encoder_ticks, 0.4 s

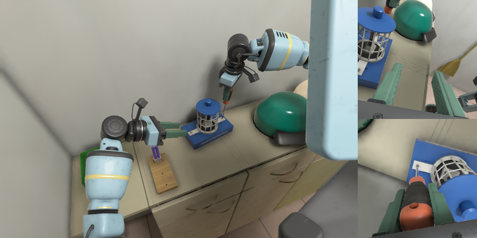R joints 121 28 -94 75 -84 92 -155, 591 -183 194, 9 -3 -100, -37 93 -6, 31. L joints 87 34 -54 76 130 -80 -52, 535 93 218, -23 -90 -36, -96 15 24, 44. Torso joints 467. Base. Camera 168 308 690, 61 -36 -71, -56 -83 -6
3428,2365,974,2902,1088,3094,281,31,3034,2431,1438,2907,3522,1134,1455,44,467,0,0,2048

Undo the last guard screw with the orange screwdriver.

3434,2366,957,2903,1098,3081,780,0,3029,2430,1437,2905,3522,1134,1452,44,469,0,0,2048
